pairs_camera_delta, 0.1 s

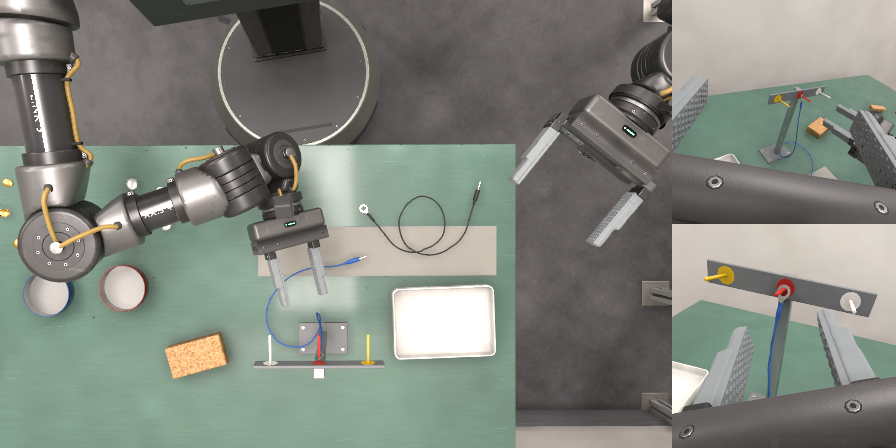R -51 105 794, 24 97 3, -91 23 -35, 50. L 265 -22 615, -61 79 8, -79 -61 -3, 110. Camera 1044, 0 1 -100

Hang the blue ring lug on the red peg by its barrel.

R: position x=-2 y=-11 z=-3 rotation rx=-0.3 ry=+0.1 rz=+0.0 | L: position x=+0 y=+0 z=+0
